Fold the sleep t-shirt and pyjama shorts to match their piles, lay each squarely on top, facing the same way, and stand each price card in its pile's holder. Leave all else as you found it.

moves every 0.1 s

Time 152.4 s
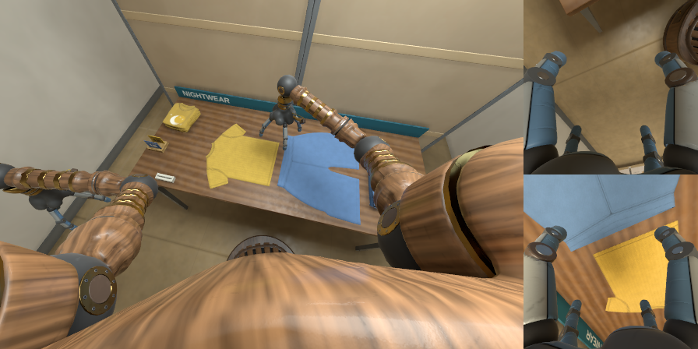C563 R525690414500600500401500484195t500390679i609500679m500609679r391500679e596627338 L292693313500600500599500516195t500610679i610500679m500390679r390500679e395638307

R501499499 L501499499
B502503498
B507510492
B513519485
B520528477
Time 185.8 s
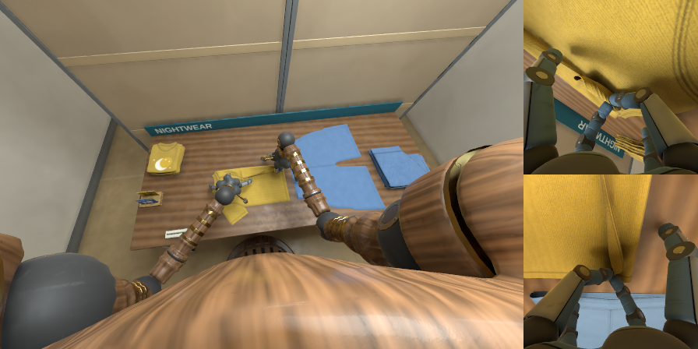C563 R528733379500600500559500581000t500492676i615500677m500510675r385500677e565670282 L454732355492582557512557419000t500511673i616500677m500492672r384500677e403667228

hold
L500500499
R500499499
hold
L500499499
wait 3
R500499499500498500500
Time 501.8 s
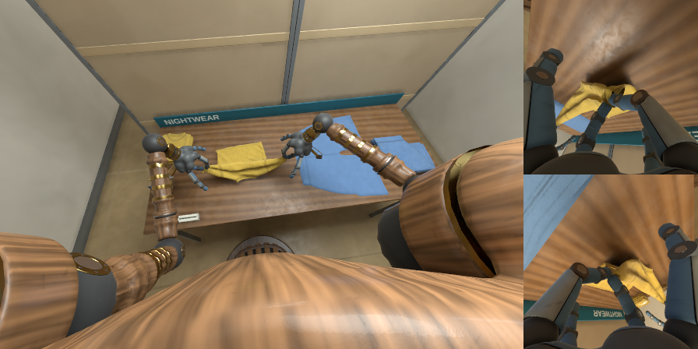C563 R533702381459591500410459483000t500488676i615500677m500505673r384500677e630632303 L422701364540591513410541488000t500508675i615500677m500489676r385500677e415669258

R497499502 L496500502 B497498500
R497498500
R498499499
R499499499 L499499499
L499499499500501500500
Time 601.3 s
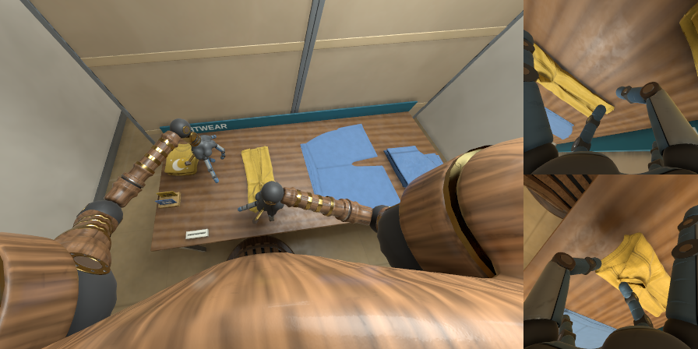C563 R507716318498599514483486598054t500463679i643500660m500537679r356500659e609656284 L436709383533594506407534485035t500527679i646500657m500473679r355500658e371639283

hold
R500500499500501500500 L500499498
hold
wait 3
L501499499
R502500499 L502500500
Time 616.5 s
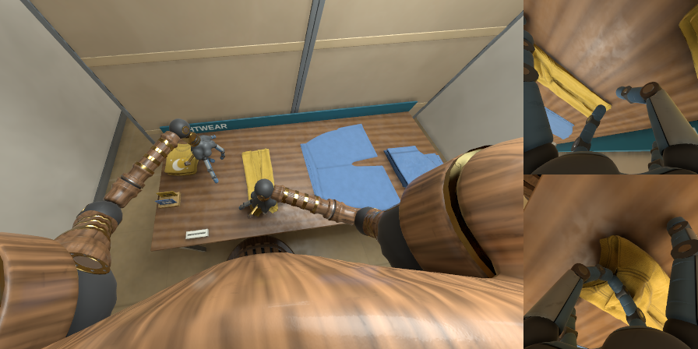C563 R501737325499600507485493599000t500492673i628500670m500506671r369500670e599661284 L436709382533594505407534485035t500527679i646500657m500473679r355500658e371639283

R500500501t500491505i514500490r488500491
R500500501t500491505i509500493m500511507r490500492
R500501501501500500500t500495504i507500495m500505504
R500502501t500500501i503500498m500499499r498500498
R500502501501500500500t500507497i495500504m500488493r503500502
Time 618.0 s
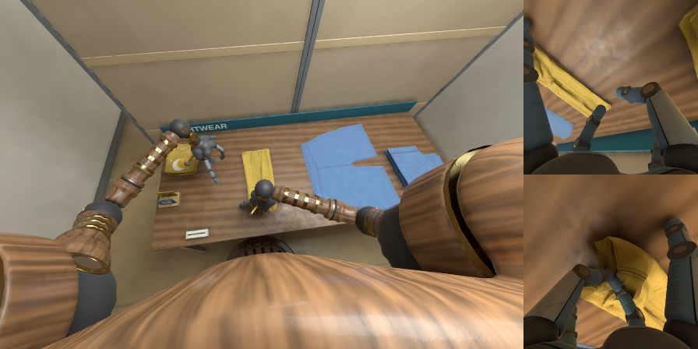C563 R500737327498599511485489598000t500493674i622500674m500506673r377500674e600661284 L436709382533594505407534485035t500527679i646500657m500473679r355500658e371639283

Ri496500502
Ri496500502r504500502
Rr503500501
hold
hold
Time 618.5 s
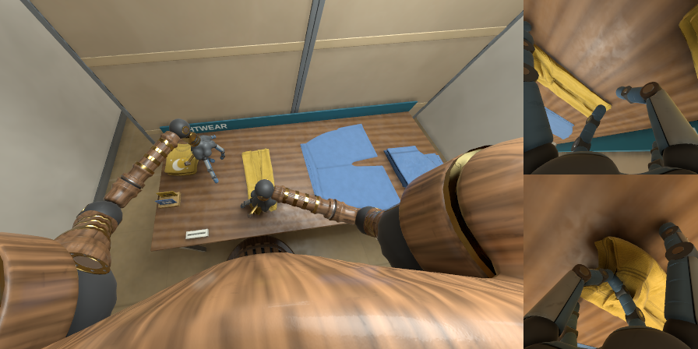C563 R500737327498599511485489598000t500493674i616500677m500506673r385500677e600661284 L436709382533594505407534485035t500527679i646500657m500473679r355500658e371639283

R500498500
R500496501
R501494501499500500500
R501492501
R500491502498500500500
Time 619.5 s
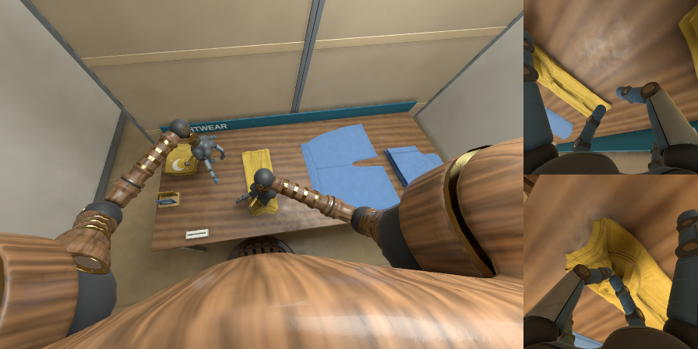C563 R500727331499600504484496599002t500489678i641500662m500511678r359500662e596662285 L436709382533594505407534485035t500527679i646500657m500473679r355500658e371639283

R499485510496500499500t500502501m500499502
R499485513496500499500t500505500m500496500
R499488510497500499500m500495500
Rt500506496i499500501m500490494r501500501
R500499500t500518488i495500505m500474482r506500505
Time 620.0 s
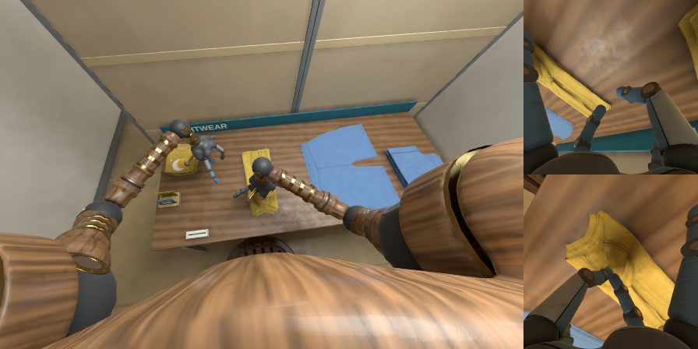C563 R500722336501600498484502599000t500493678i645500658m500508679r355500658e590664286 L436709382533594505407534485035t500527679i646500657m500473679r355500658e371639283

Rt500517489i492500506m500475483r508500506
Rt500509495i492500506m500486492r508500506
R501500498t500502499i492500506m500496498r508500506
R501500496501500500500t500501499i492500506m500497498r508500505
R502499494502500501500t500501499i494500504m500497498r506500504
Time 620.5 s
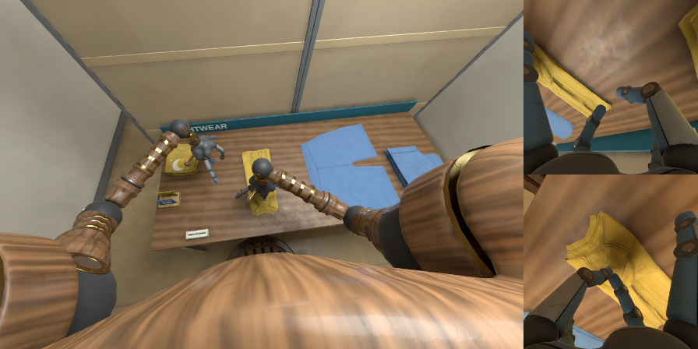C563 R500722335501600500484500599000t500492679i633500668m500508679r368500668e590664286 L436709382533594505407534485035t500527679i646500657m500473679r355500658e371639283

R502499492503500501500t500498499i501500499m500500499r498500499
R503500491504500500500t500495500i511500492m500505500r489500492
R503500489504500500500t500490500i513500490m500510500r486500490
R502500485505500501500t500494501i510500492m500507501
R503501483506500501500t500492500m500509501
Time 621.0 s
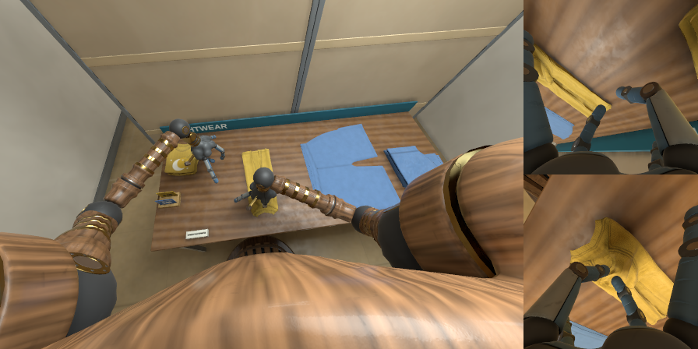C563 R501722329499600508484492598012t500484679i644500659m500516679r354500658e597662285 L436709382533594505407534485035t500527679i646500657m500473679r355500658e371639283

R504501482507500502500t500496500
R504500481507500502500t500492500m500509500
R504500480506500501500t500496500i501500499m500504500
R504501480506500501500t500493500m500508500
R504501482506500501500t500497500m500504500
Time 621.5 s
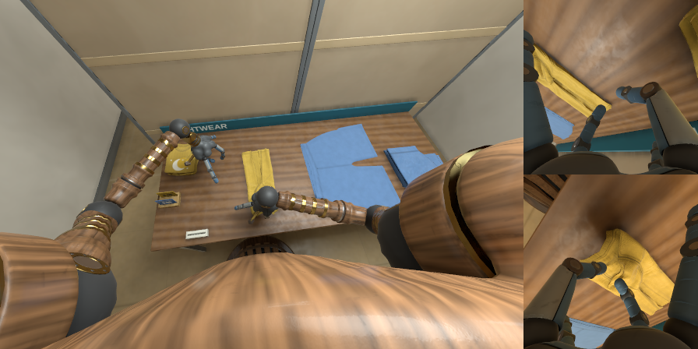C563 R502723320497598522485478596031t500475678i646500657m500525679r355500658e606658285 L436709382533594505407534485035t500527679i646500657m500473679r355500658e371639283

R503500485506500501500t500493500m500508500
R502500487505500501500t500496500m500504500e508493508
R502500489504499501500t500494500m500506500e506493512
R502500491503499501500e505494512
R502500493502500501500t500496500m500504500e503495511
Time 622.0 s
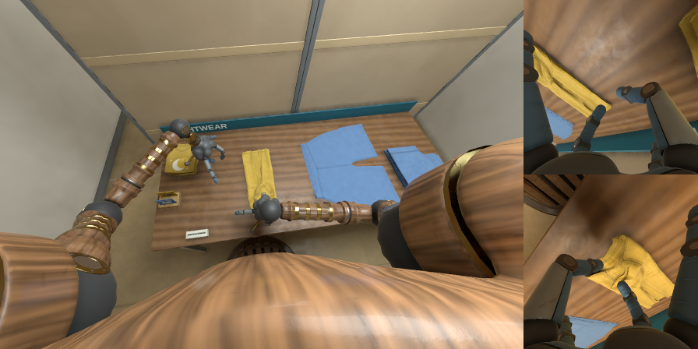C563 R503723314495595530485470594045t500467679i646500657m500532679r355500658e611654289 L436709382533594505407534485035t500527679i646500657m500473679r355500658e371639283

R501500494e501495510
R501500497501500500500
hold
hold
R500500500498500500500 L497498498
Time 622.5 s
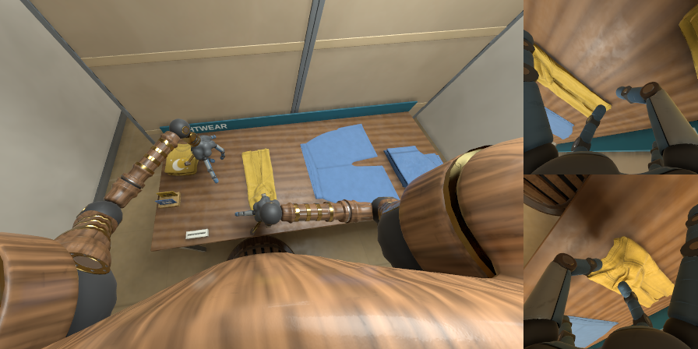C563 R503723313495595530485469594049t500466678i646500657m500534679r355500658e611653292 L436709382533594505407534485035t500527679i646500657m500473679r355500658e371639283

R499500502497500499500 L492497497
R498500505495500499500 L488496496
R497500505494500499500 L484495495
R497500507492500499500 L480494494
R496500509491500499500 L476493493
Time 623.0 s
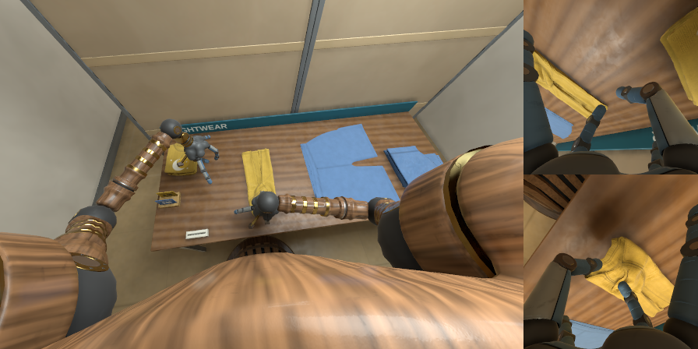C563 R502723317497598519485481597049t500465679i646500657m500534679r355500658e608654291 L427707380533594506407534485035t500527679i646500657m500473679r355500658e368638279

R496500511490500498500 L473492493
R496501511489500498500 L472492492
R495501510489500499500 L473492492e488492491
R496500510490500498500 L475493493
R497500508492500498500 L479494494
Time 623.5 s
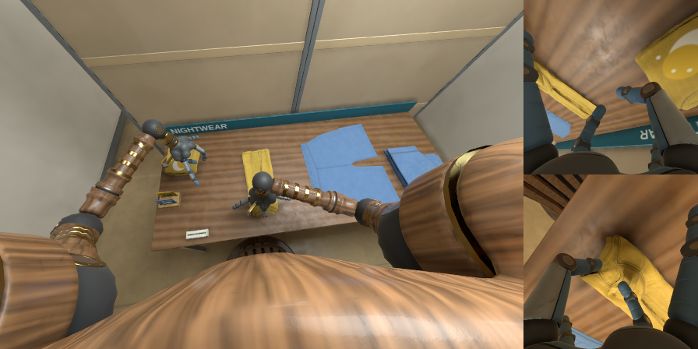C563 R500724322501600498484502599049t500465679i646500657m500534679r355500658e600659292 L412703377533594506407534485035t500527679i646500657m500473679r355500658e362636272

R498501506494500499500 L484495495
R499500505496501500500 L488495496
R499500503497501500500 L492496496
R500500500498500500500 L496498498
R501500500
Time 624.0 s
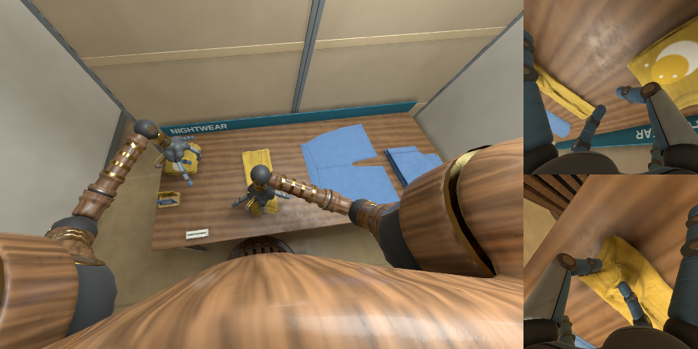C563 R499724324501600491485509598049t500465679i646500657m500534679r355500658e595661292 L407702375533594505407534485035t500527679i646500657m500473679r355500658e359635270

L501499499
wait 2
R501499499
L502499499
R502499500 L503499500
hold
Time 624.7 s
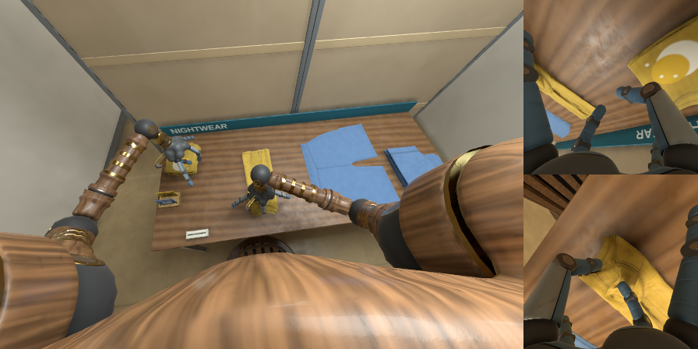C563 R499724324501600492485509598049t500465679i646500657m500534679r355500658e595661292 L407702375533594505407534485035t500527679i646500657m500473679r355500658e359635270

hold
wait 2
R500500500 B499500500
R500500501 B498499500
R500499502 B497499500
R499499503 B496498500
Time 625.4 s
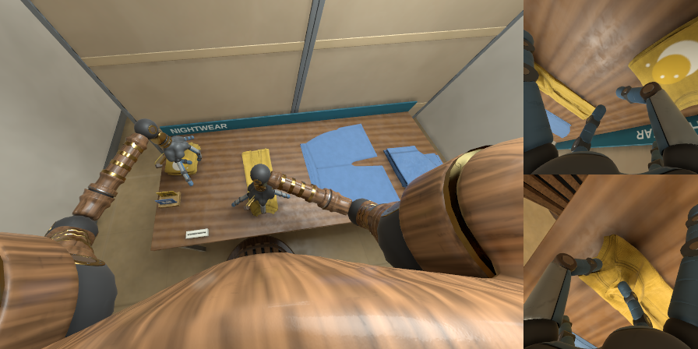C563 R499724325501600491485509598049t500465679i646500657m500534679r355500658e595661292 L407702375533594505407534485035t500527679i646500657m500473679r355500658e360635270

R498499504 B495498500
R498499504 B494498500
R498500505 B493498500
R497500506 B492497500
R496499507e489504500 B492497500
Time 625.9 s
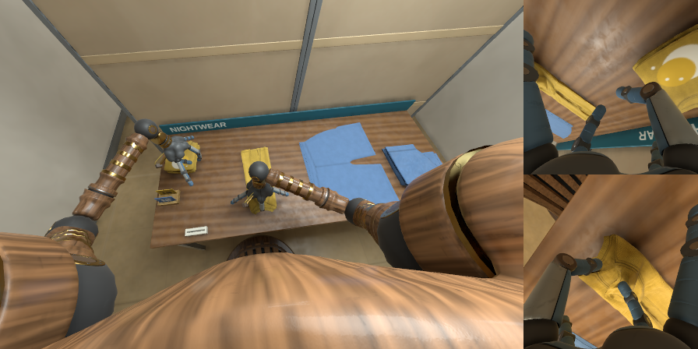C563 R497724328501600491485509598049t500465679i646500657m500534679r355500658e592661293 L407702375533594505407534485035t500527679i646500657m500473679r355500658e360635270

R496499508 B491496500
R496500509 B490496500
R496500509 B489496500
R495499509 B488496499
R494499510 B488495499
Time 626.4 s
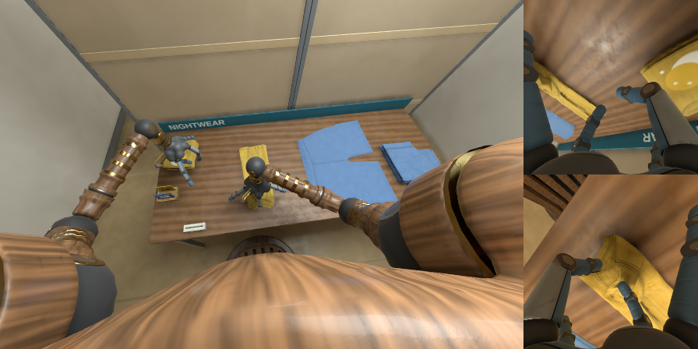C563 R494724333501600491485509598049t500465679i646500657m500534679r355500658e586663294 L407702375533594505407534485035t500527679i646500657m500473679r355500658e359635270

R494499511 B487495500
R494500512 B486495500
R494500512 B486495500
R493499512 B486495500
R493499513 B485495500
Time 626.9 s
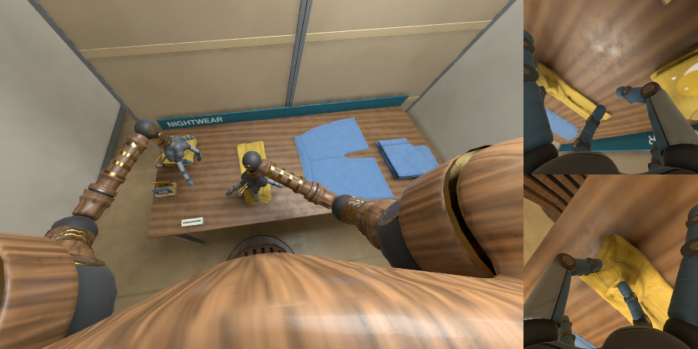C563 R489724340501600491485509598049t500465679i646500657m500534679r355500658e580663297 L407702375533594505407534485035t500527679i646500657m500473679r355500658e359635270

R493499513 B485494500
R493499513 B485494500
R493500513 B485494500
R493500514 B484494500
R493499514 B484494500
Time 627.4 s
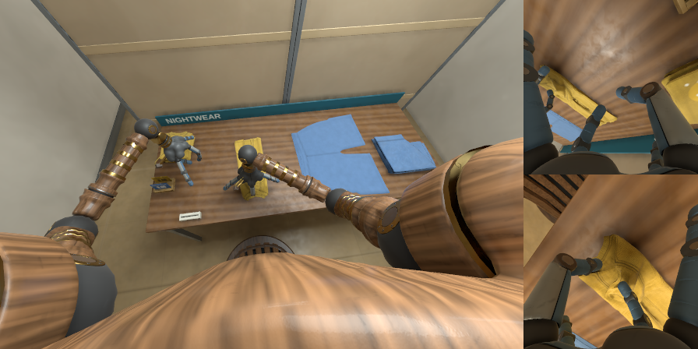C563 R485724348502600491485509598049t500465679i646500657m500534679r355500658e575661303 L407702375533594505407534485035t500527679i646500657m500473679r355500658e360635270

R493499513 B484494500
R493499513 B484494499
R493499513 B485495499
R493499514 B485495500
R493499514 B485494500
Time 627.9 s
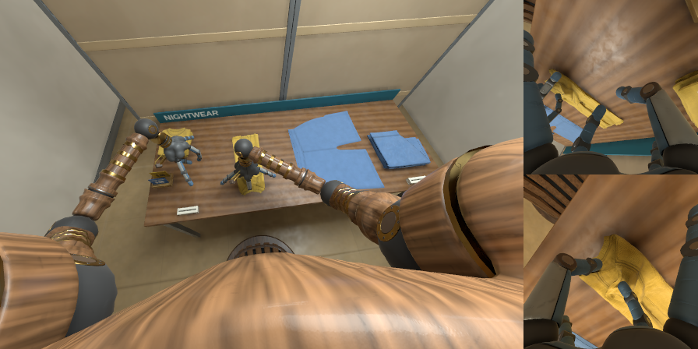C563 R480724356502600491485509598049t500465679i646500657m500534679r355500658e570658311 L407702375533594505407534485035t500527679i646500657m500473679r355500658e359635270

R493500512 B485494500
R494499512 B485495500
R494499512 B486495500
R494499511 B487495500
R494499511 B487495500
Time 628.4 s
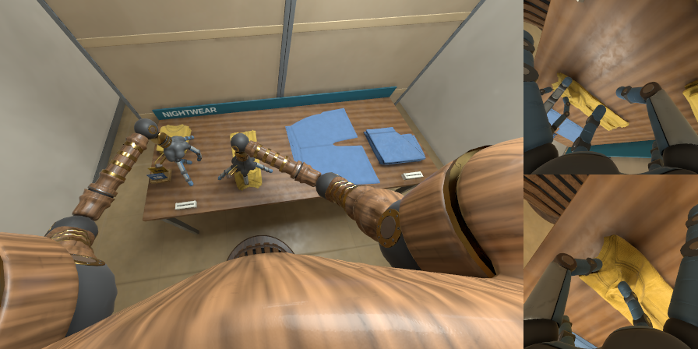C563 R476724363501600491485509598049t500465679i646500657m500534679r355500658e566655317 L407702375533594505407534485035t500527679i646500657m500473679r355500658e360635270

R495499511 B487495500
R495499510 B488495500
R495499509e493491513 B489496500
R496500509 B490496500
R496499508 B490497500
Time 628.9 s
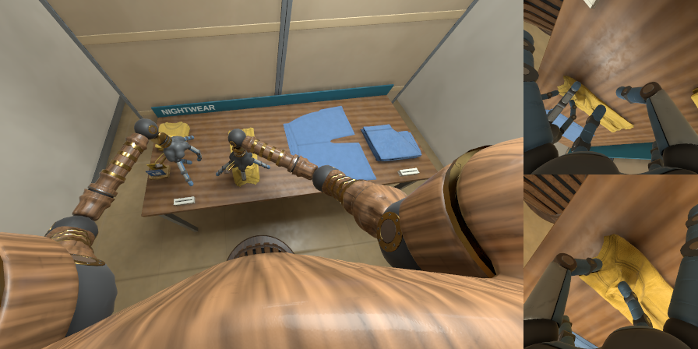C563 R473724369501600491485509598049t500465679i646500657m500534679r355500658e562651323 L407702375533594505407534485035t500527679i646500657m500473679r355500658e360635270

R497499507 B491497500
R497499506 B492497499
R497499505 B493497500
R498499505 B494498500
R498499504 B495498500
